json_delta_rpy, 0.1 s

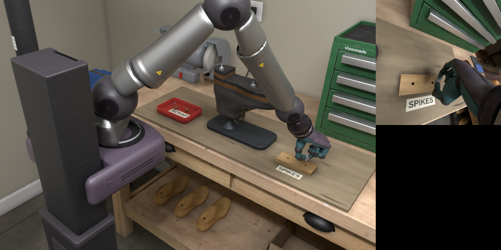R 495 -358 49, 0 1 -100, 87 -49 -1, 4, tips 18 33 106, 18 59 108, 6 45 63, -10 41 57, -22 41 51. Base. Camera -453 -669 727, 66 55 -51, 65 -76 1

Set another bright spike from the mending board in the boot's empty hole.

{"arm": {"position": {"x": 0.1, "y": -0.1, "z": 12.0}, "grip": 0.00, "ring": {"ring_x": 0.3, "ring_y": 1.7, "ring_z": -0.7}}}
